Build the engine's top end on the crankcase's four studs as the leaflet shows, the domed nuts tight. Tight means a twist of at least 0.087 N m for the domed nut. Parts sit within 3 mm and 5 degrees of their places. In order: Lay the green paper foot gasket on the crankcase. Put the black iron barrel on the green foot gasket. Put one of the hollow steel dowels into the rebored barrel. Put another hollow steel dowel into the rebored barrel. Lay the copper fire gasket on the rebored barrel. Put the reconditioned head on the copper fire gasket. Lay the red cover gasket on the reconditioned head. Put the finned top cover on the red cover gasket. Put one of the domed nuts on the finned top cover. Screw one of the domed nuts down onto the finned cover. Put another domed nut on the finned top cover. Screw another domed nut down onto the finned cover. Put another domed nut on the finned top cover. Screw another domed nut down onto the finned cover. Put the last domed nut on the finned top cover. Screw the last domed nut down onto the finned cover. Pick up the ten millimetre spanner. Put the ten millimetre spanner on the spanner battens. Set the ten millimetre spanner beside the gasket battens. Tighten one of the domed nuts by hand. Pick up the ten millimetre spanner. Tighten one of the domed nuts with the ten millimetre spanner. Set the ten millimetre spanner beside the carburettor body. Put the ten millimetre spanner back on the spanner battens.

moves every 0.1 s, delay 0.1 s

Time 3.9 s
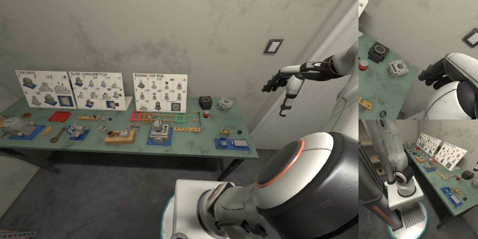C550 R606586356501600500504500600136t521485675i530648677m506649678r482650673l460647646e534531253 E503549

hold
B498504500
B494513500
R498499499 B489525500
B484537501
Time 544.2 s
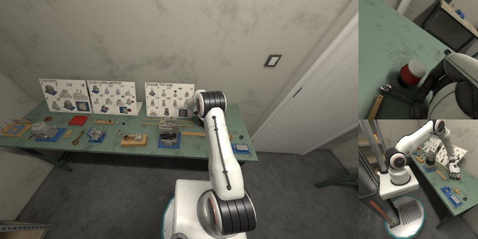C550 R557708413506600499597494477000t525554653i526576656m509562592r486558582l469559575e531580338 E503549

R503499499500505500500
R502499499500504500500
Rt500502499
hold
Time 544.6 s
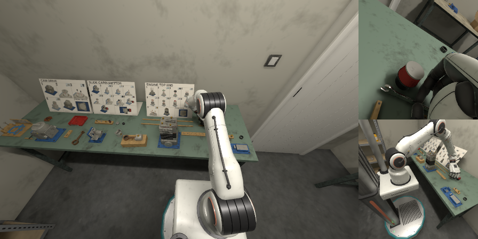C550 R558708413506600498595494470000t525554654i526576656m509563592r486560581l469559574e531582339 E503549

hold
R503499499t500502500
R506499499
R507498499i501497499
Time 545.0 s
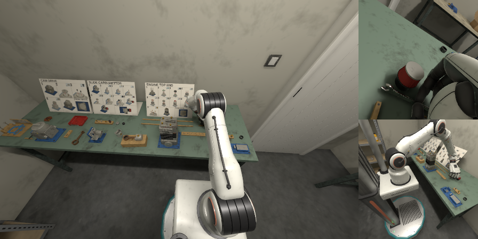C550 R559708413506600498595494470000t525555654i526576656m509563592r486560581l469559574e532582339 E503549

R506498499
hold
Ri500497499
Rt500503499
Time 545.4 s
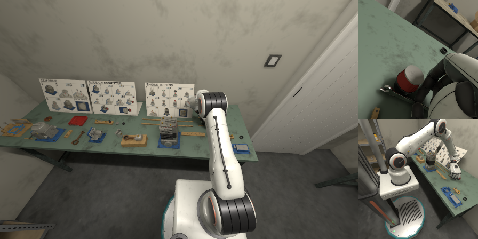C550 R560708413506600498595494470000t525555654i527576656m509563592r486560581l469559574e533581339 E503549

hold
Rt500502499
R499500500t500501500i500499500
R497500501t500499500i500501500
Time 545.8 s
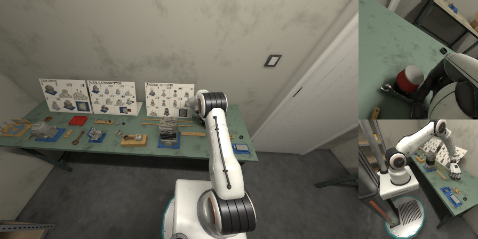C550 R560708413506600498595494470000t524555654i526576657m509563592r486560581l469559574e533581339 E503549

R496499501t500498500
R496499501t500497500i500502500
R496500501t500497500i500503500
R496500501t500494500i499508500m500499502r500499502l500499502
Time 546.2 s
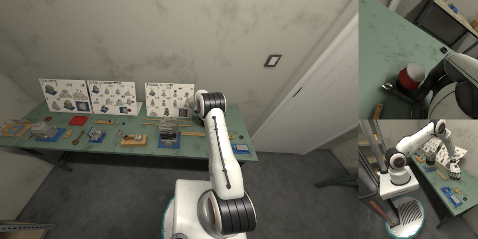C550 R558708414506600498595494470000t524552654i526577657m509563592r486560581l469559574e532582339 E503549

Rt500491500i498511499m500500503l501498505
Rt500493500i498510500m500499509r501496505l500499505
R501499499m500499510r500498508l500500505
Rt500498501m499500508l500501504
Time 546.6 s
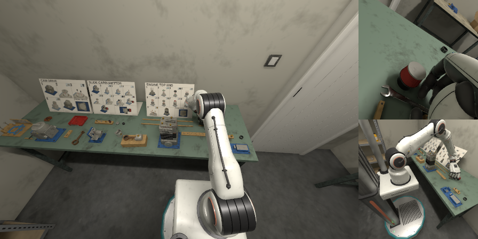C550 R558708414506600498595494470010t524544654i525589656m509562598r486557585l469557579e531583339 E503549

Rm499499504r500501505l501500502
R501500500i500499500m500500503r500500503l501500502
R501501501m500500502r500500503
Rl500499502
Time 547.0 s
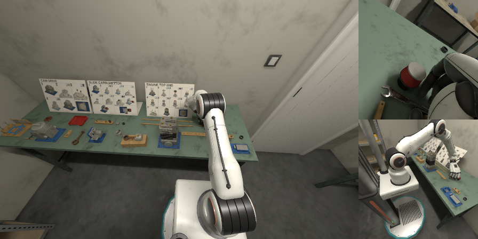C550 R558708415506600498595494470011t524543654i525590657m509561604r486557592l469557582e531583339 E503549

Rt501500500
hold
Rl501499501
Rt501502501i501497500
Rt501504501i501495500
Ri500495500
Rt500503500i500494500
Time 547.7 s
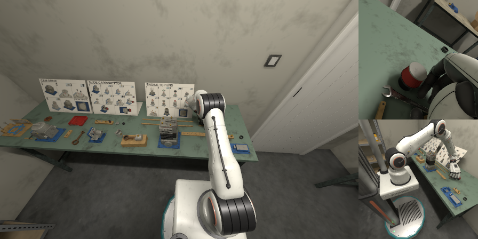C550 R558708415506600498595494470008t524545654i525588657m509562605r486557594l470556584e531583340 E503549

Rt500503500i501494500
Ri501494500
Rt500503500i501494500
Rt500503500i500495500
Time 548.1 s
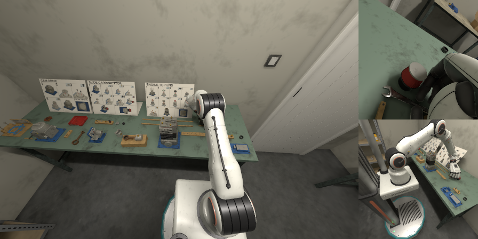C550 R558708415506600498595494470001t525549654i526581657m509562605r486557594l470556584e531583340 E503549

Rt500504500i500495500
Rt500504500i500496500
Rt500500499i500498499
Rt501502498i501496497m500500497r500501496l500500497
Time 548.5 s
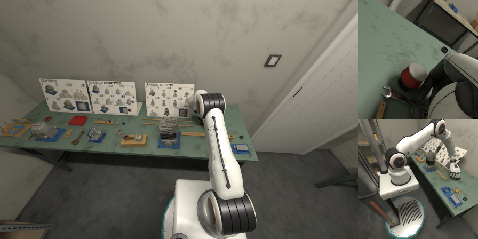C550 R558708415506600498595494470000t524552655i526577658m509562605r486557594l470556584e531583340 E503549

Rm500500495r500500496l501500496
Rt501504499i501496498r500500496l501501496
R500500499t500504499m500500495r500500496l501501496
Rm500500496r500500496
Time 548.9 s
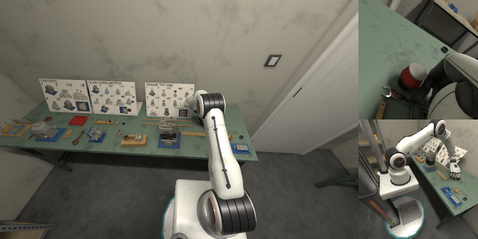C550 R558708415506600498595494470000t525551654i527577657m509562600r486557590l470556580e531583340 E503549

Rm500500496r500501496l500501497
R500500499m500500496r500501496l500501497
R500498499m500500496r500501496l500501497
R500496499
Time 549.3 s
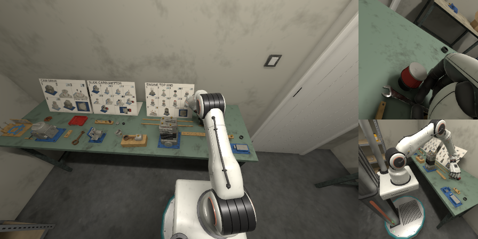C550 R558708415506600498595494470000t525552654i527577657m509562595r486558585l470558576e531583339 E503549

R500494499m500501497r499502498l500501498
R501494499
R501495499
hold
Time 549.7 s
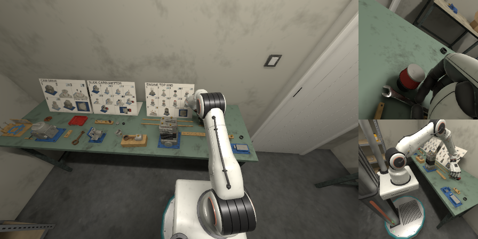C550 R558706415506600498595494470000t525552654i527577657m509563592r486560582l469559574e531582339 E503549

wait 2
R500498500t501505498i501494497r500501499
R500496500t501507497i501492496m500501499
R501496499r500501498l500500499
Rm500501498
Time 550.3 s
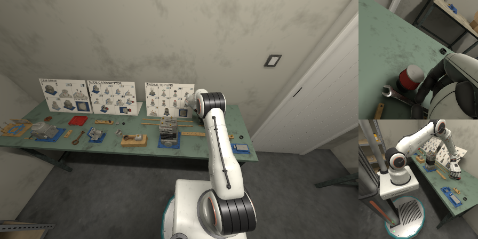C550 R558705415506600498595494470000t525552654i527576657m509563591r486560581l469559574e531582339 E503549

Rt500508497
hold
R500499499
R500496499
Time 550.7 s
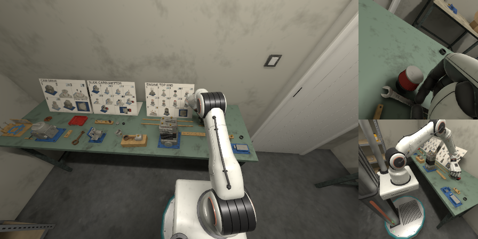C550 R558705415506600498595494470000t525552655i526576657m509564589r486560580l469559573e531581339 E503549

R500492499
R500490499
R501491499
R501494500
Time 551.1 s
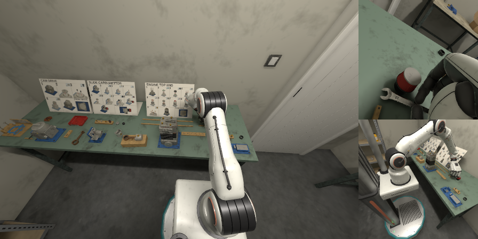C550 R558703415506600498595494470000t524552655i526575656m509564589r486560580l469559573e531580338 E503549

hold
hold
hold
R501497498503500502500
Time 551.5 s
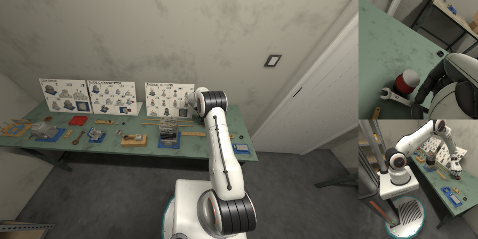C550 R558701415506600498595494470000t524552655i526575656m509564589r486560580l469559573e532579338 E503549

R501496498506501504500
R501495497509501505500
R501496497509501506500
R501495497509501506500
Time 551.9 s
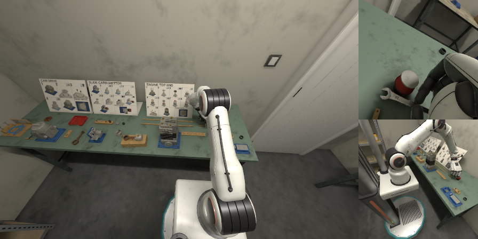C550 R558701415501600506595501469000t524552655i526575656m509564589r486560580l469559573e533574335 E503549

R501495498509501505500
R501495498508500505500t501509495i501494497r500501499l501501499
R502496498507500504500
hold
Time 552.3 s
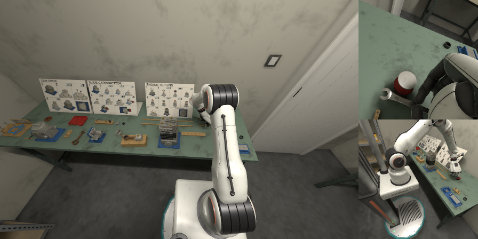C550 R557699415493598519594512469000t524552655i526575656m509564589r486561580l469559573e535566330 E503549

R500499498501500501500
R500499499
hold
hold
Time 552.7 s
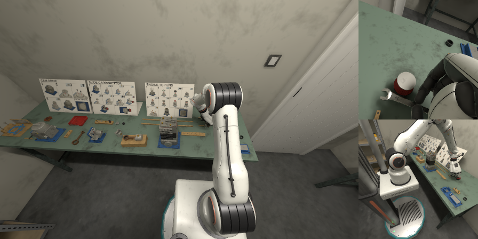C550 R557699415491597522594515470000t524552655i526575656m509564589r486561579l469560572e536564328 E503549

hold
R498489497500499500500
R495477494500497500500
R491464489501494500500
R488458486500492500500
